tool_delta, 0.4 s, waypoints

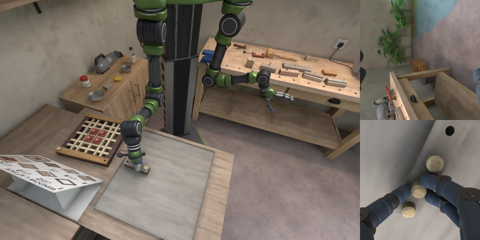R -183 825 406, -1 100 3, -18 -3 98, 13, tips 0 -20 145, 12 9 147, -12 13 147. L 688 734 799, 81 42 -41, -37 91 19, 126, tips 0 75 145, 12 -74 147, -12 -74 147. Base. Camera 882, 3 75 66, 100 -4 0

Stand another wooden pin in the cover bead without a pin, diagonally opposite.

R500500500500500500487t500507498i500494497m500494498 L500500500i500500500m500500500 B500500500
